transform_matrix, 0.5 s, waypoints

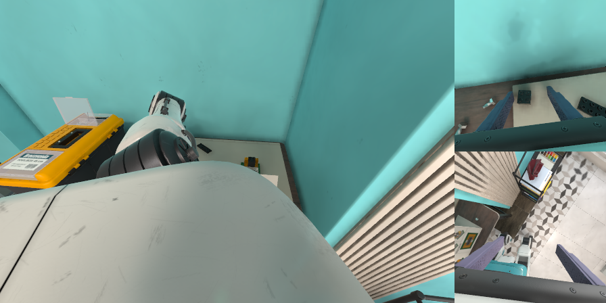R 343 -144 419, 0 0 -100, 0 -100 0, 128. L 65 941 36, 23 54 -81, 92 -39 0, 81. Base. Head 73 40. Camera 94 82 607, 22 74 -64, 96 -29 0
right matrix: 1.000 0.001 0.000 0.343 0.001 -1.000 0.002 -0.144 0.000 -0.002 -1.000 0.419; gripper: 0.128
left matrix: 0.310 0.923 0.229 0.065 0.746 -0.385 0.543 0.941 0.589 0.002 -0.808 0.036; gripper: 0.081
base: 0.000 0.000 0.000
head: 1.280 0.694

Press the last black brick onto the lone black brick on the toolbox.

left matrix: 0.309 0.923 0.228 0.064 0.746 -0.384 0.545 0.942 0.590 0.002 -0.807 0.034; gripper: 0.041
